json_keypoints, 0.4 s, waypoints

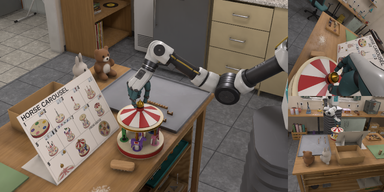R 567 -252 1015, 0 0 -100, 60 80 0, 22, tips 15 21 125, 15 73 125, 7 44 74, -10 40 66, -21 39 60. Base. Camera 305 999 1860, 16 -83 -54, -98 -19 0
{"arm": {"points": [566.4, -251.6, 1134.9, 554.1, -268.8, 1014.9, 579.4, -235.1, 1014.8], "thumb": [14.6, 21.1, 124.7], "index": [14.9, 72.9, 125.1], "middle": [6.6, 43.6, 73.6], "ring": [-9.8, 40.3, 65.8], "little": [-21.4, 39.2, 59.6]}, "base": [0.0, 0.0, 0.000]}

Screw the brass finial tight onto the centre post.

{"arm": {"points": [567.5, -252.5, 1135.4, 568.8, -273.3, 1015.4, 565.9, -231.3, 1015.5], "thumb": [14.6, 20.7, 124.7], "index": [14.8, 73.5, 125.2], "middle": [6.6, 43.7, 73.8], "ring": [-9.9, 40.4, 65.4], "little": [-21.1, 39.2, 59.8]}}
